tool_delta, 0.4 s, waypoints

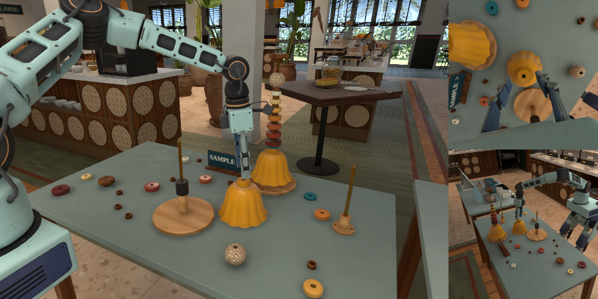R 54 361 757, 10 99 2, 14 0 -99, 64. Base. Camera 524, 0 38 93, 100 0 0

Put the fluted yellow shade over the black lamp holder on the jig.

R497500536500500500500 B500500501
